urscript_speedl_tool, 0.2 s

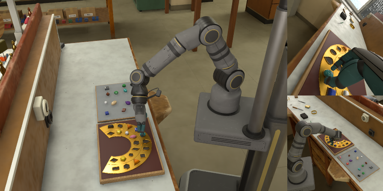R -26 775 856, 0 100 -3, -6 -3 -100, 12, tips 13 21 105, 13 55 106, 5 37 55. Base. Camera 808, -1 57 82, 100 3 0

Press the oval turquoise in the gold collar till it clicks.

speedl(in_tool([-0.001, -0.039, -0.033, 0.33, 0.01, 0.00]), a=5)
rq_move(208)
set_thumb([0.000, 0.006, -0.005])
set_index([0.000, 0.000, 0.000])
set_middle([0.000, 0.000, 0.005])
set_base([0.000, 0.000, 0.00])
